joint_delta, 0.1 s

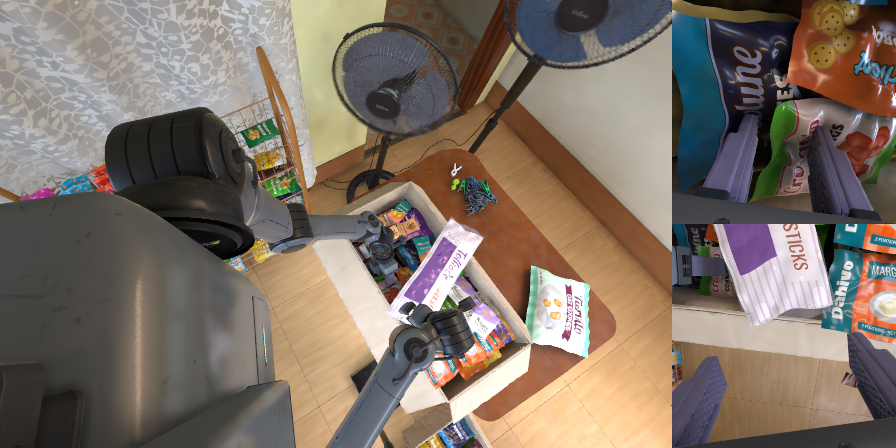R joints 6 -8 -43 88 33 -93 154, 384 54 330, 2 11 -99, 58 -81 -8, 94. L joints 6 7 7 44 -38 -39 -141, 376 227 83, 12 -37 -92, 31 -87 39, 40. Torso joints 711. Base. Camera 169 55 1118, 6 36 -93, 99 -17 0

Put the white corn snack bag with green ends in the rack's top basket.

R500500500500500500500500 L501499500498501500500495 B500500500
